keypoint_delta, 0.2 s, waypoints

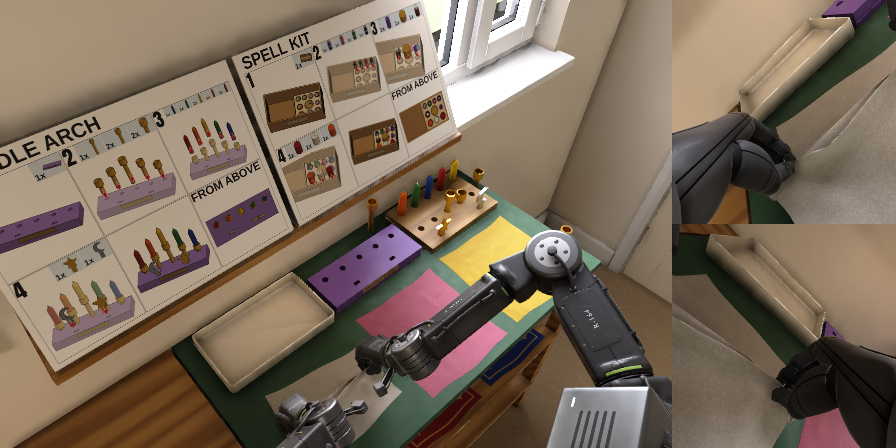R 69 1047 585, -1 100 1, -65 -1 76, 0, tips 13 38 102, 17 49 105, 4 48 105, -11 43 103, -23 44 92. L -66 1047 469, 0 100 1, 65 1 -76, 0, tips 13 -41 101, 18 -48 105, 5 -46 104, -11 -43 102, -23 -44 91. Base. Camera 1091, 0 72 70, 100 0 0

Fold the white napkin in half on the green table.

R500480500501499500501499500t506533477i500477489m500488494r500500500l500501500 L499479500501500499501500499t506472479i498522489m499510495r500500500l500499500 B500500500
